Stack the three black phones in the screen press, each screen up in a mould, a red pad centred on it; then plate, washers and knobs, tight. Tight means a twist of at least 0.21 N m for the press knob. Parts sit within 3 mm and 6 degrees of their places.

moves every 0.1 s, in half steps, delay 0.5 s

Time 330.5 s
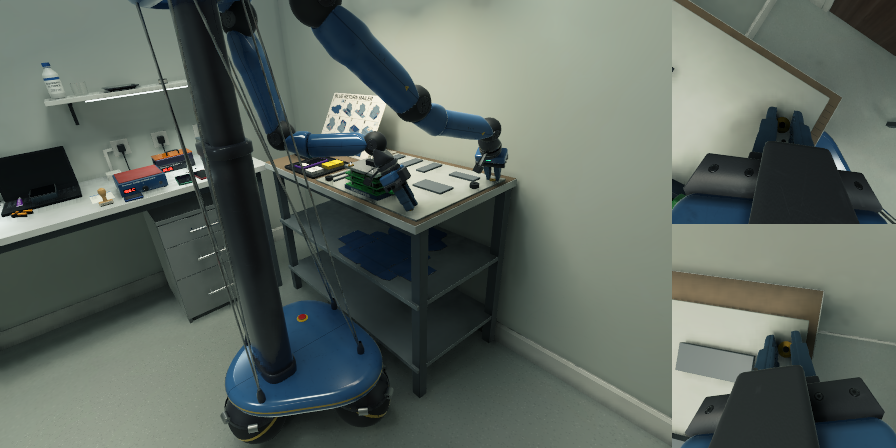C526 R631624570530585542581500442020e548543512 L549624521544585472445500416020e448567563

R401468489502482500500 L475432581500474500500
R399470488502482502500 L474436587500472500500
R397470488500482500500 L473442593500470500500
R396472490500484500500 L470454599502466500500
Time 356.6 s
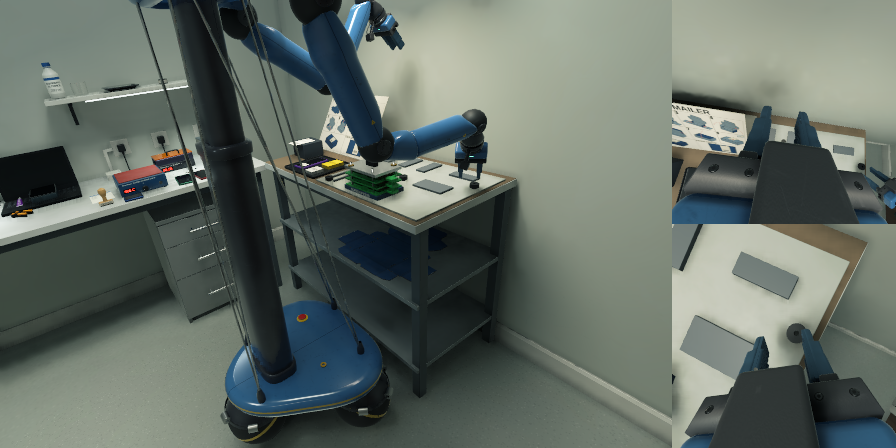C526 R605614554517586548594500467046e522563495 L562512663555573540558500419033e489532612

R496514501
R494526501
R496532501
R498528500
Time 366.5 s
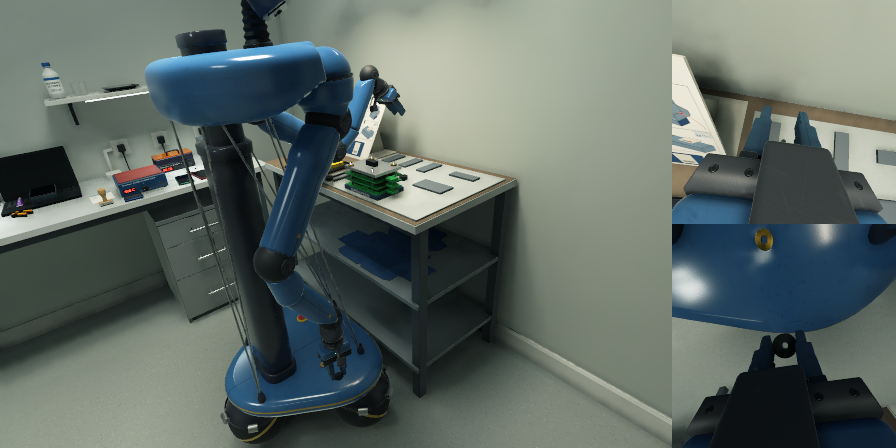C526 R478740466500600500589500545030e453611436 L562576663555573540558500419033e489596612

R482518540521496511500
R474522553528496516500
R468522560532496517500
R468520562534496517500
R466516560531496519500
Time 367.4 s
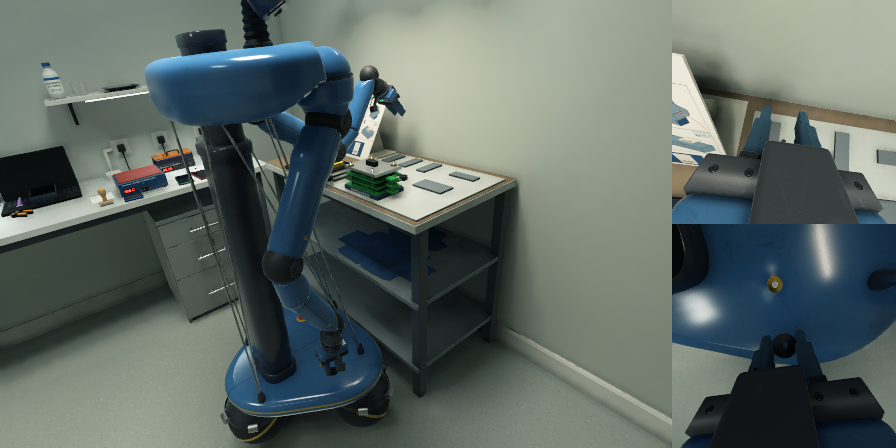C526 R472745477489597520588500548030e457615439 L562577663555573540558500419033e489596612

R479500531521496511500
R487498518511498506500
hold
hold
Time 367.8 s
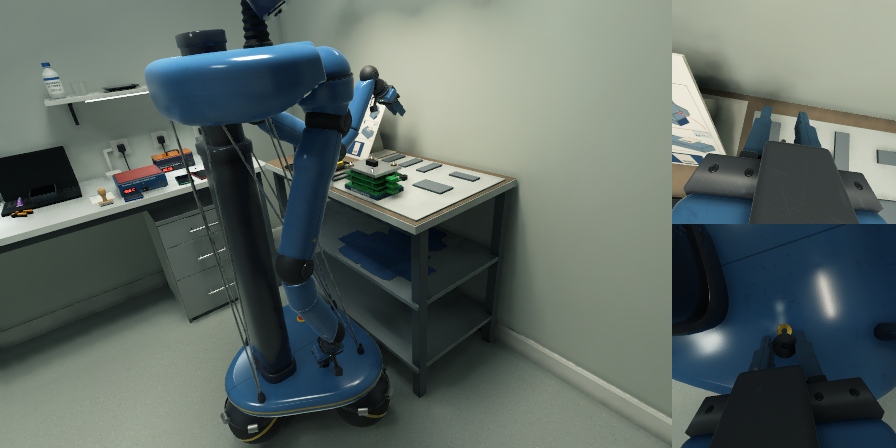C526 R464748490476588541586500550030e463621445 L562577663555573540558500419033e489596612

R500502500
R500506500
R502512500498500500500
R502512500496500497500
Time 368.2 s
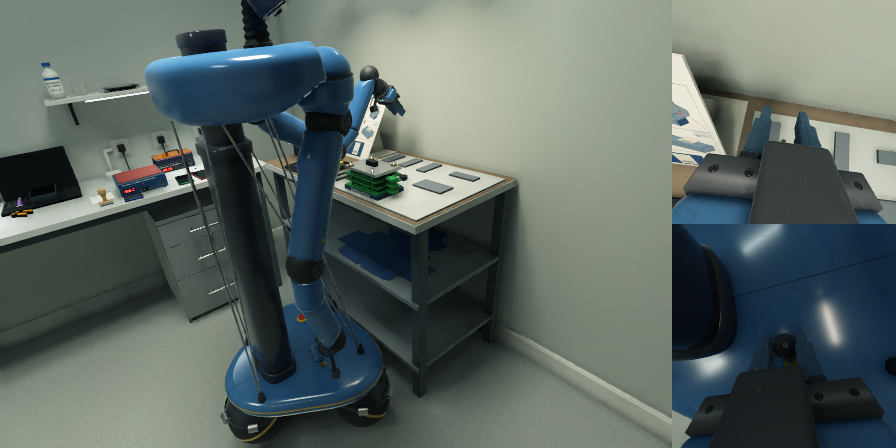C526 R460749497468578553585500552030e468625451 L562577663555573540558500419033e489596612

R502508500496500497500
R503504494496500497500
R505502493496500497500
R508502487494500497500
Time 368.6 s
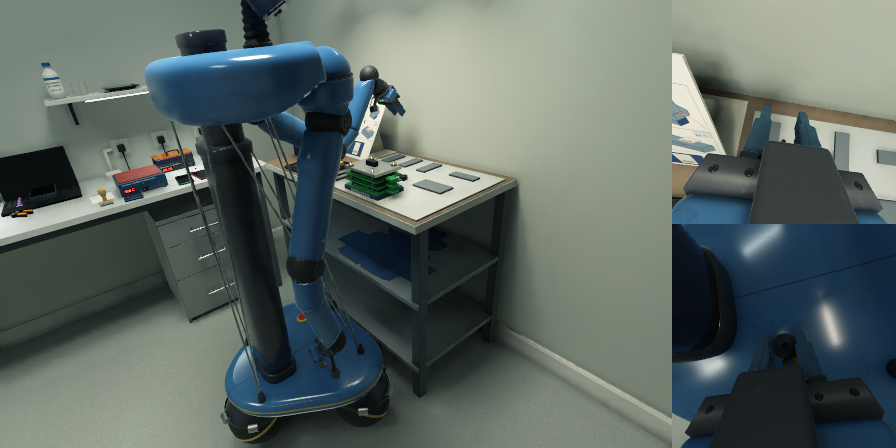C526 R460749497468578553585500552030e468625452 L562577663555573540558500419033e489597612

R511500483494500497500
R515500480494500497500
R518500474495500495500
R518500473495500495500
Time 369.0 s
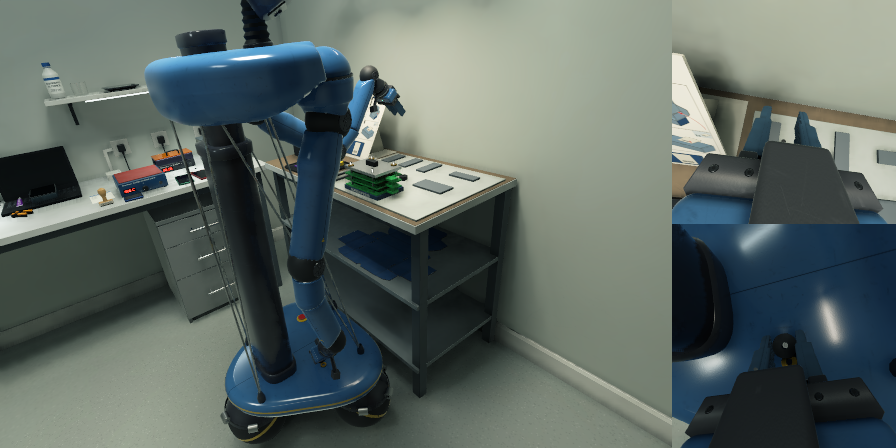C526 R460751497469580551585500552030e468626454 L562577663555573540558500419033e489597612

R520500473494500497500
R523502471494500497500
R521500471
R516500474
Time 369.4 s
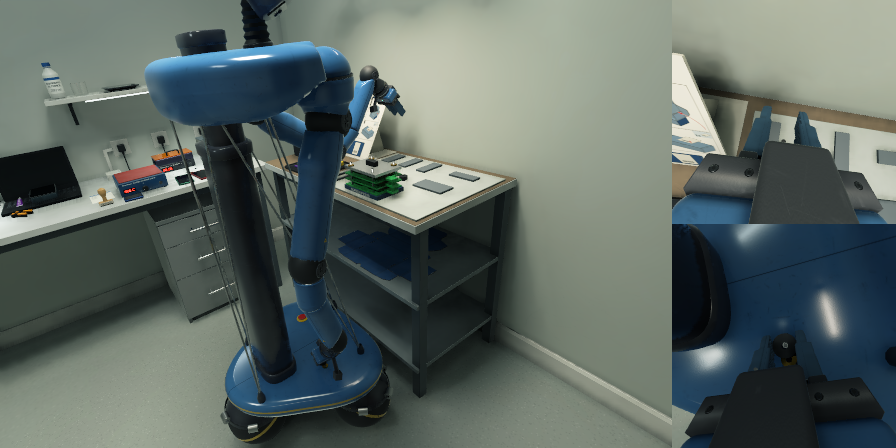C526 R463751493470583548585500552030e470625450 L562577663555573540558500419033e489597612

R513500480
R510500489
hold
R500500500
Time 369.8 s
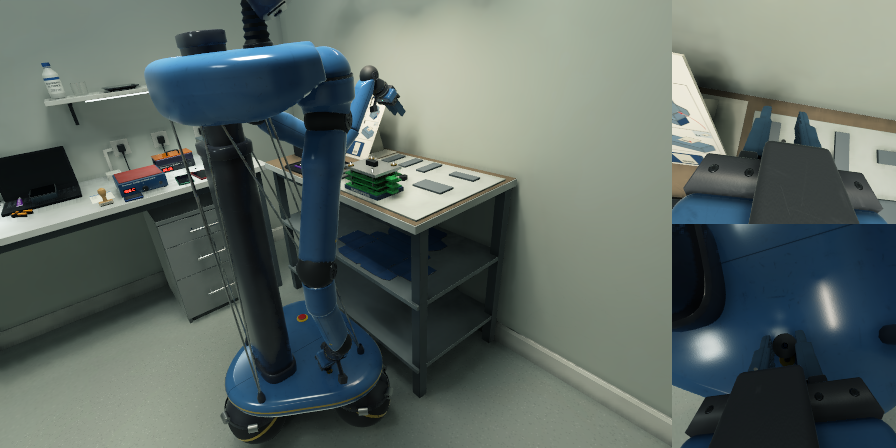C526 R467752487472585545585500552030e477624444 L562577663555573540558500419033e489597612

hold
hold
R494500499
R490500496
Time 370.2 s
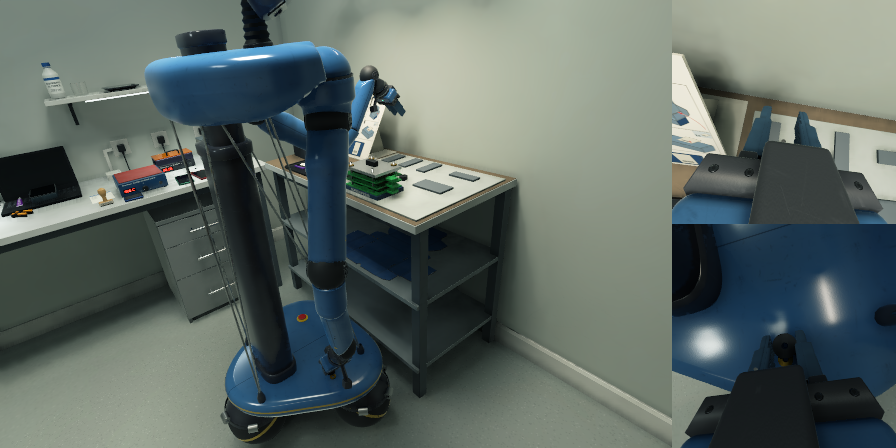C526 R470752483473585544585500552030e483623441 L562577663555573540558500419033e489597612

R497498493
R506498489
R513500482498500500500
R516500472496500497500
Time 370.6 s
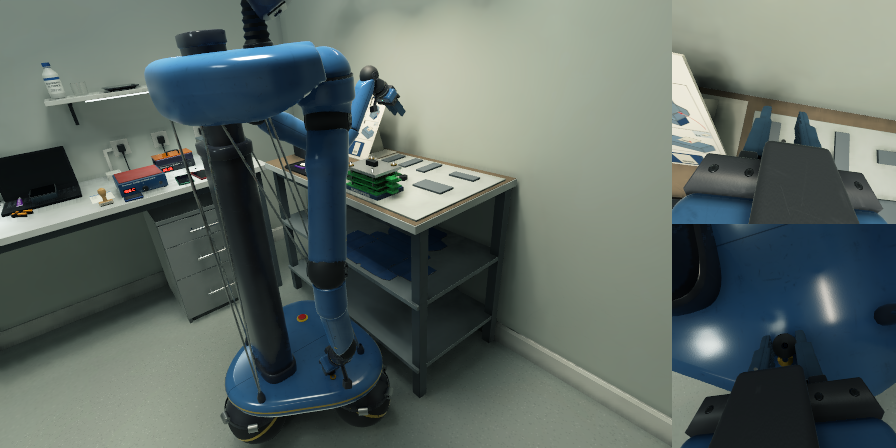C526 R470752483473585544585500552030e483623441 L562577663555573540558500419033e489597612

R519500471496500497500
R521500471496500497500
R520500473
R520500473498500498500
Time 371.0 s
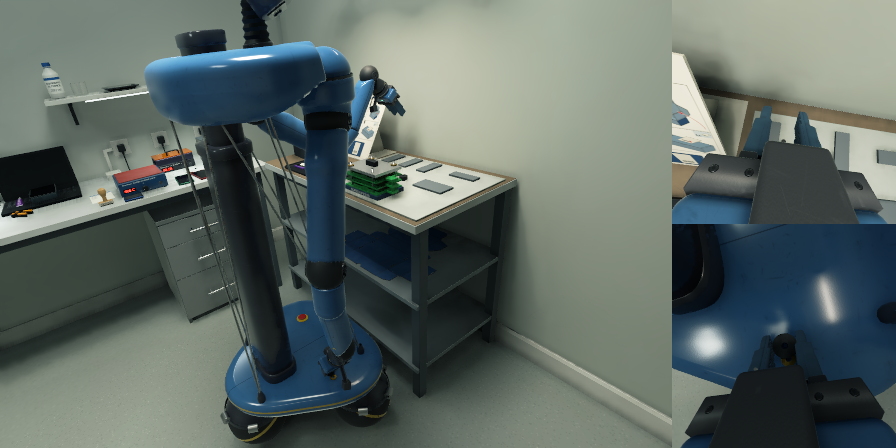C526 R470751482473585544585500552030e482623440 L562577663555573540558500419033e489597612

R521500471496500497500
R518500473496500497500
R512500486
R505500497
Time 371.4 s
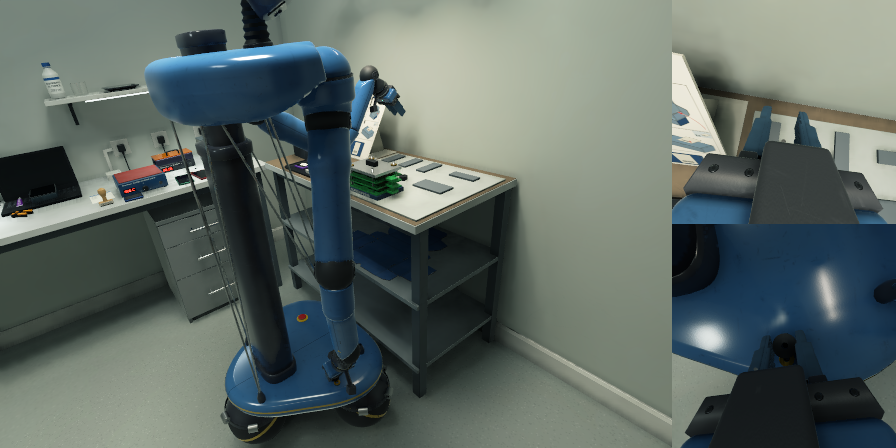C526 R474752475474587542585500552030e488622437 L562577663555573540558500419033e489597612

hold
hold
hold
hold
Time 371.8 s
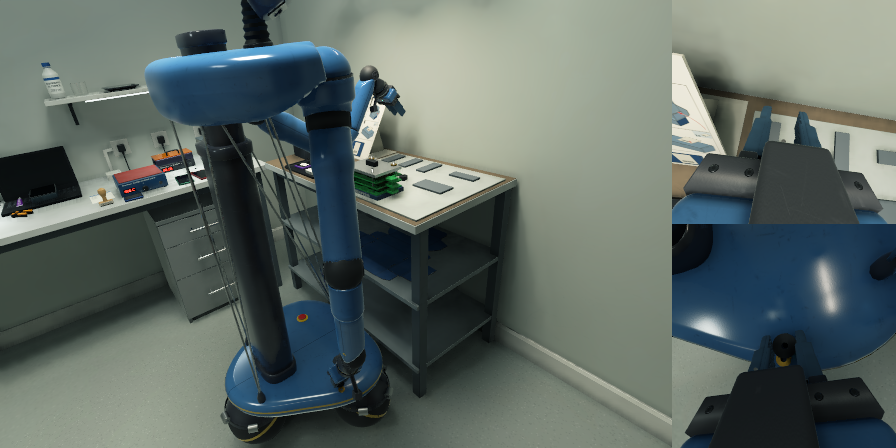C526 R478752469475588540585500553030e493621435 L562577663555573540558500419033e489597612

R498498502
hold
hold
hold
R490500496
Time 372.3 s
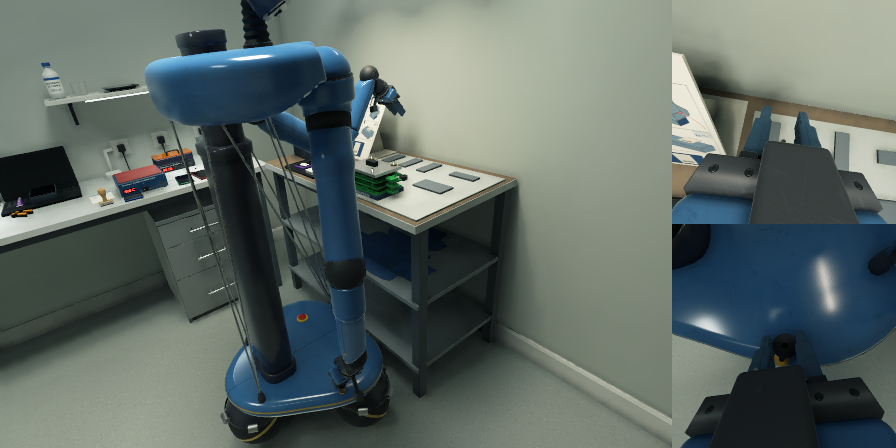C526 R479752469475588540585500553030e494621435 L562577663555573540558500419033e489597612

R483500491
R489500490
R502500488
R513500484498500500500
R518500476
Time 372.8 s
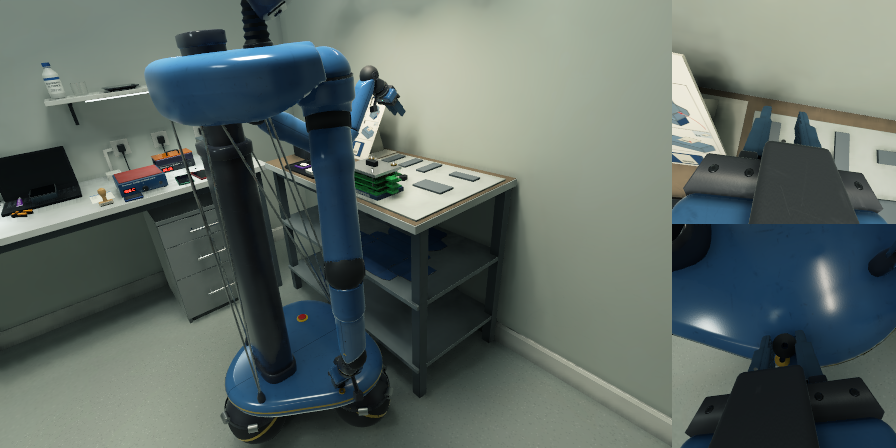C526 R478752469475588540585500552030e493620435 L562577663555573540558500419033e489597612

R518500474498500498500
R516500474
R518500476498502498500
R518500476
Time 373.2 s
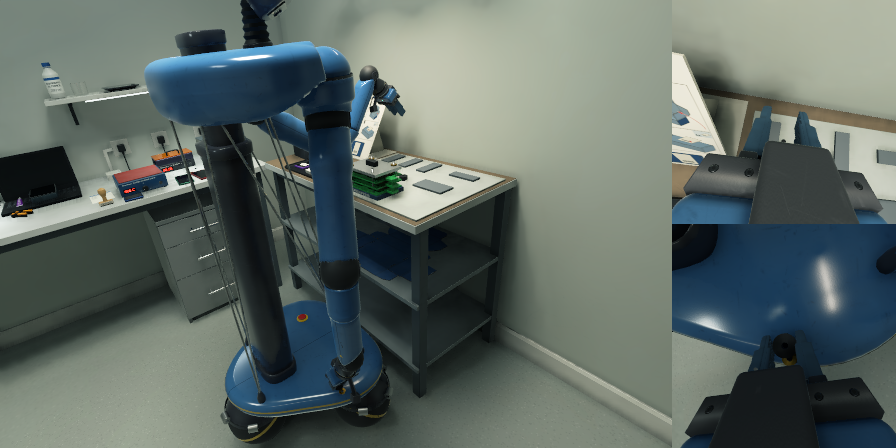C526 R476752467475588540585500552030e491620435 L562577663555573540558500419033e489597612

R518500476498500500500
R516500476
R516498476498500498500
R516498478496500497500
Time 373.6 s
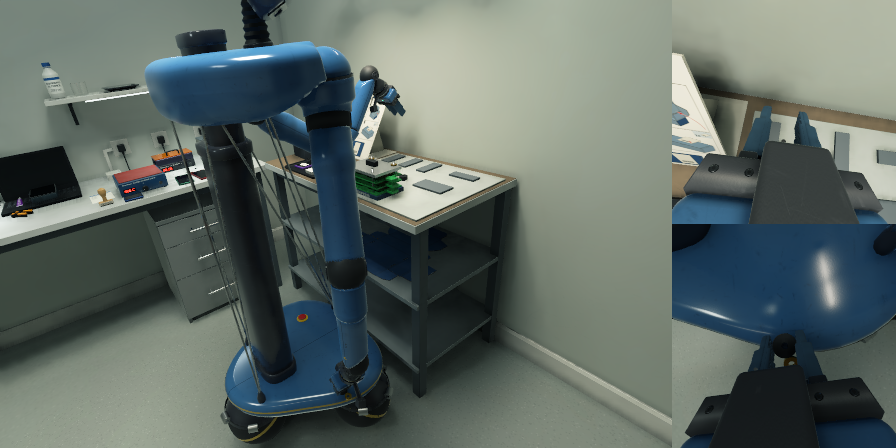C526 R480752462476589539585500553030e495620434 L562577663555573540558500419033e489597612

R510498487
hold
hold
hold
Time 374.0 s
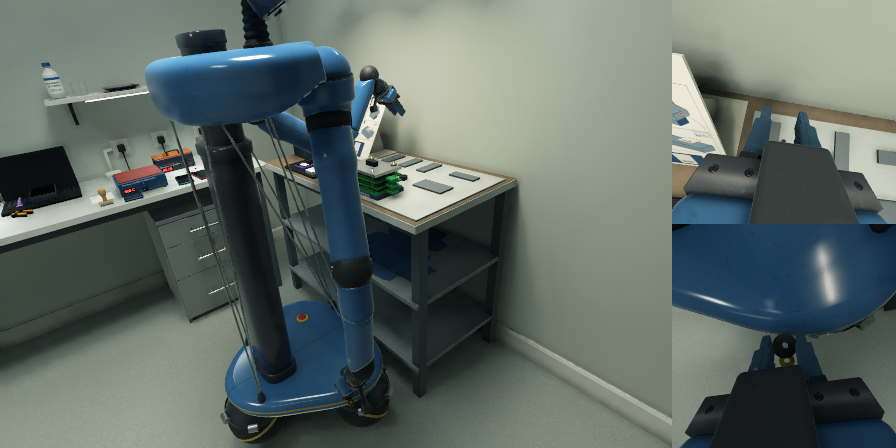C526 R484752456477590538585500552030e498619434 L562577663555573540558500419033e489597612

hold
hold
hold
hold
